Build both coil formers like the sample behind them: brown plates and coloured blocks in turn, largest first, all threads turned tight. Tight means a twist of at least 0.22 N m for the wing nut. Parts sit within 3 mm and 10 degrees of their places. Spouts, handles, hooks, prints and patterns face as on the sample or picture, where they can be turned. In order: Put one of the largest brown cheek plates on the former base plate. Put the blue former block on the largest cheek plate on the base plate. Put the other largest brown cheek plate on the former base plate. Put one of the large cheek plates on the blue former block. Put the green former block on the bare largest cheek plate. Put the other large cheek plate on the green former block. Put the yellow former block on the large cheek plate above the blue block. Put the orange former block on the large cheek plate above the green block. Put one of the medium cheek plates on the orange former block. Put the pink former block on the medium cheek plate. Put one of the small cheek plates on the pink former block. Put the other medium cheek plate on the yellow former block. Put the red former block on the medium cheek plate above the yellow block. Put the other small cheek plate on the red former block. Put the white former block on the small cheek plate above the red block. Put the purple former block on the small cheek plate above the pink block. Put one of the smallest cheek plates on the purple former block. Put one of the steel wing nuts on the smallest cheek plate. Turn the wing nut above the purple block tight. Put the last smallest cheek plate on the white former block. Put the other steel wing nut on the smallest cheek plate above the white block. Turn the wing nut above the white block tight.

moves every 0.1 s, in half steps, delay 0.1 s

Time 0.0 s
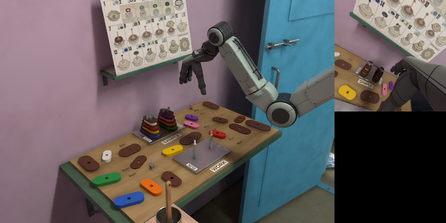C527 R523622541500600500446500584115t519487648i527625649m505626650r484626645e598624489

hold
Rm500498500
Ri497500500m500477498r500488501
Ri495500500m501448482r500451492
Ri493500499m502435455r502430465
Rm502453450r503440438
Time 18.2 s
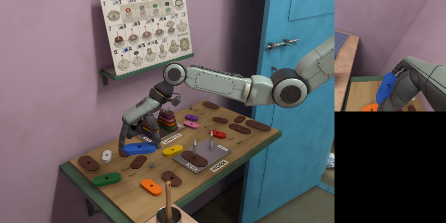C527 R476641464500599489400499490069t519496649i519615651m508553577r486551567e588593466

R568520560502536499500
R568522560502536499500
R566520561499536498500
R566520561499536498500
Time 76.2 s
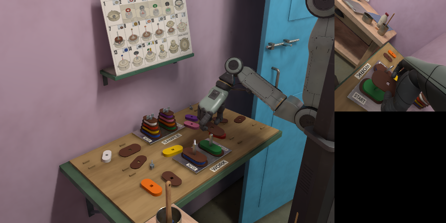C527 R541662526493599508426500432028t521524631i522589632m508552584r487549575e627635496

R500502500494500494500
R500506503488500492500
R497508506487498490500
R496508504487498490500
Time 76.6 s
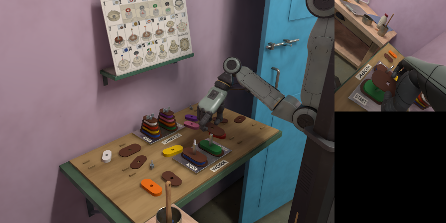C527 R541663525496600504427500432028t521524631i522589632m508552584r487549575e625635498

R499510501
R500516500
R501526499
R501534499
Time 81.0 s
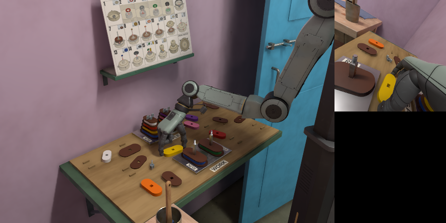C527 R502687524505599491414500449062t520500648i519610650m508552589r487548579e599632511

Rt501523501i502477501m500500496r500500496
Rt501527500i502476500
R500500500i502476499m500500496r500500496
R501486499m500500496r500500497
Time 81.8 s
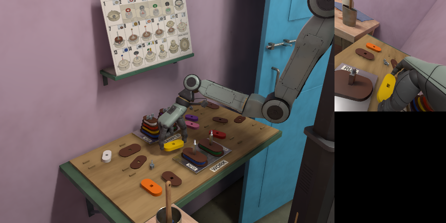C527 R502677523504599491412500453059t520501649i520607650m508552580r487549572e600632511

R529426481500548500500
R533442476500554500500m500501497r500501497
R533456477499556499500
R532468478499556499500
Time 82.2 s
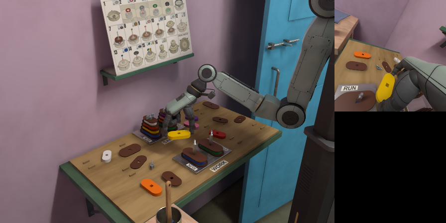C527 R509662519501600490401499489059t520502649i520607650m508553577r487550569e611634504

R532476478500556500500m500501499r500502499
R532482475500556500500
R531486477500554500500
R532488478500554500500
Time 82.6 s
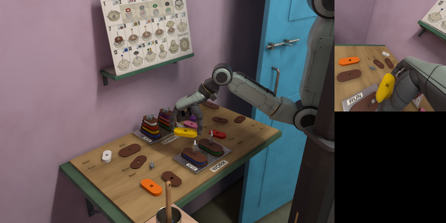C527 R516657514496599491405499532059t520502649i520607650m508554575r487552567e624635499

R531492477499554499500
R528496479499550499500
R524502484500542497500
R515510487500530497500
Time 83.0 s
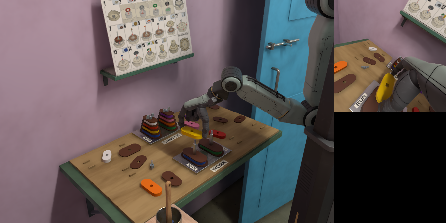C527 R522655510493599493425499566059t520502649i520607650m508554575r487552567e630635500

R508516491500518500500
R506512497500508500500
hold
hold
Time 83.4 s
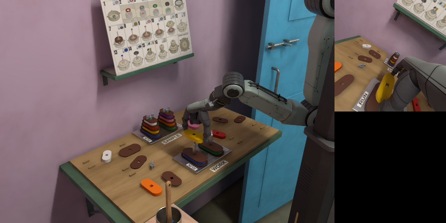C527 R524657508492599494433499574059t520502649i520607650m508554575r487552567e631635501

hold
R503508503
R504516504
R504518504500502500500
R501518501
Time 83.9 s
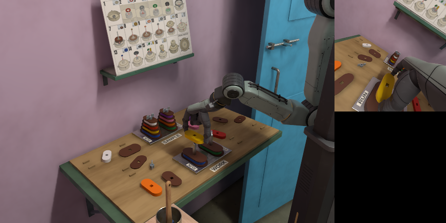C527 R524659509492599494433499574059t520502649i520607650m508554575r487552567e632635501

R500526500
R500534500
R500548500
R500558500
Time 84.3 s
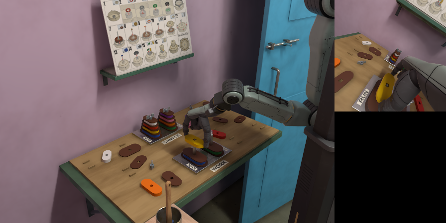C527 R525664509492599494434499575059t520502649i520607650m508554575r487552567e634634501

R500552500
R500538500t502526500
R500524500
R500514500t502519500i501483500
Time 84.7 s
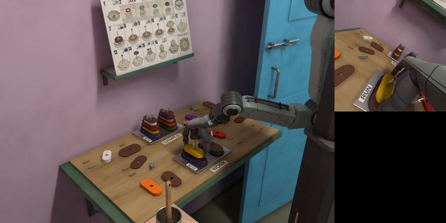C527 R525676509492599494434500575059t520502649i520607650m508554575r487552567e637634501

Rt500506500i500494500
Rt499500500i500501500
R500498500t499499500
R500496500i500501500
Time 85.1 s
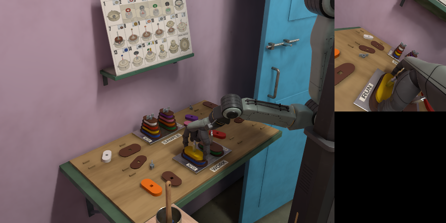C527 R525678509492599494434499575061t520501648i520608650m508554575r487552567e637634501

Rt500499500
Rt500498500i500503500
Rt500494500i500508500m500499504r500498503
Rt500494500i500508500m500498508r500497507
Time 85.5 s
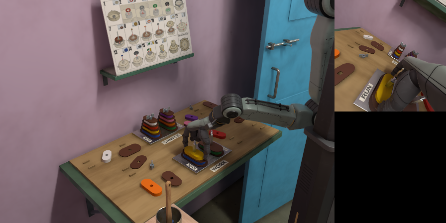C527 R525678509492599494434499575064t520499648i520609650m508554575r487552567e637634501

Rt500497500m500499510r500497508
R500498500m500499508r500498508
R501484499t500501500m500500506r500499506
R498468496t500501500
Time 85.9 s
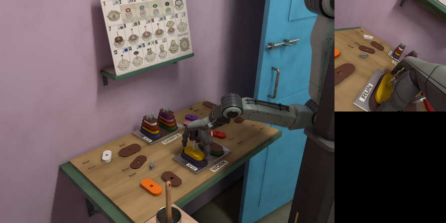C527 R525677509492599494434499575072t519494648i520618650m508552585r487549576e637634501

R487458488
R475460477m500500501
R458478460500498500500
R442498445
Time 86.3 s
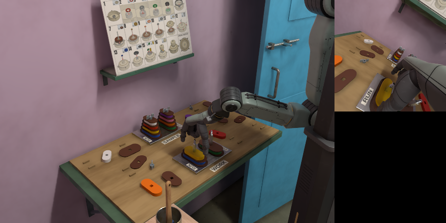C527 R522669506492599494434499575071t519495649i520618650m508552589r487548579e633635501

R433510437
R429514430499498499500
R427516428
R427516428
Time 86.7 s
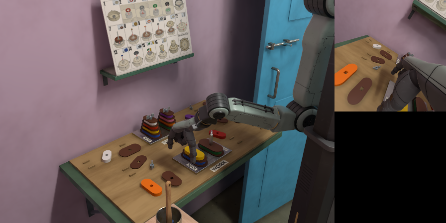C527 R508671492492599494433499574071t519495649i520618650m508552589r487548579e617635498

R429516430499498501500
R430516431
R438516438499498501500
R446516446
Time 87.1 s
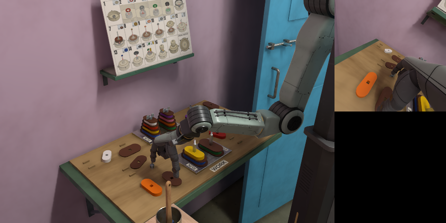C527 R492674477492599493432500573071t519495649i520618650m508552589r487548579e599632491

R461518463
R477516478
R491508492
R499502499
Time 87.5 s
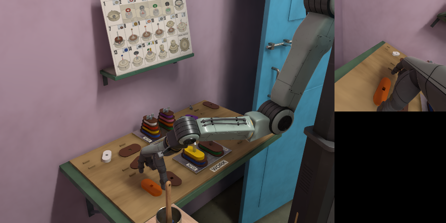C527 R483678468492599493432500573071t519495649i520618650m508552589r487548579e590629486

hold
hold
R501512501
R501526501
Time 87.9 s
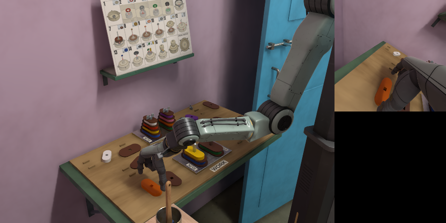C527 R482679467492599493432500573071t519495649i520618650m508552589r487548579e590629486

R501532501
R500532500t500502500i500498500
R501526501t500506500i500495500
R500514500i500495500
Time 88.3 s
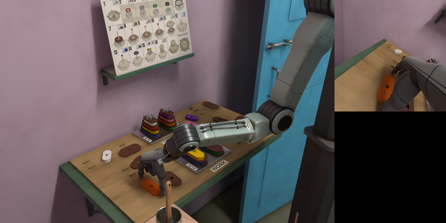C527 R482685467492599493432500573070t519495649i520617650m508552589r487548579e590629486

R500506500t500505500i500495500
Rt500506500i500495500
Rt501507500i500495500
Rt500507500i500494500
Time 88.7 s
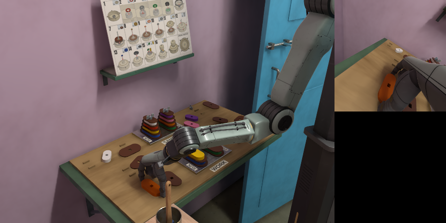C527 R483687467492599493432500573064t519499648i520611650m508552589r487548579e590629486

Rt500506501i500495501
Rt501515501i501486501m500500497r500501498
R501500501t501524501i501478501m500500496r500500496
R503490503t501527500i502475500
R506478506t501527500m500500496r500500497
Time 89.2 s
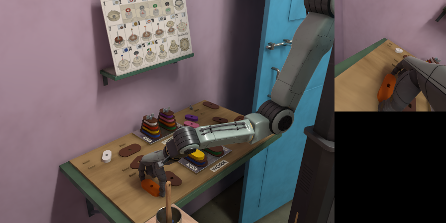C527 R483687467492599493432500573059t519502649i519609650m508552586r487549576e590629486

R524470515i502475499m500500496r500500497
R546470527m500500496r500500497
R565472539m500500496r500501497
R572476546m500500496r500501497
